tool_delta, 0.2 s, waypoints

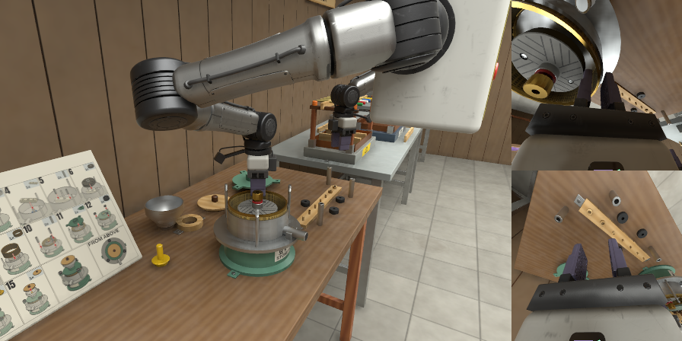R 303 317 1162, 0 100 0, 34 0 -94, 37. L 9 354 836, 1 100 -2, 2 2 100, 18. Base. Camera 505, 0 34 94, 100 -1 0

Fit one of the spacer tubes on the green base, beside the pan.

R493508502 L500500487 B500500500
